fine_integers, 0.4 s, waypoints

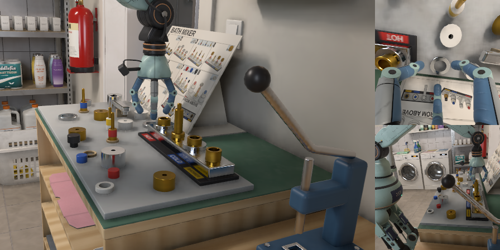R 601 74 58, 1 0 -100, 33 94 0, 62, tips 0 -39 146, 34 20 146, -34 20 146. Base. Camera 239 -889 325, 42 86 -28, 91 -42 5
60114,7379,5801,5204,30905,-51,6211,0,-3868,14636,3427,1961,14614,-3358,1982,14628,0,0,0

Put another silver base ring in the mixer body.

60055,8108,5004,5201,30887,4,6159,0,-3817,14632,3480,1917,14617,-3295,1966,14623,-51,-11,0
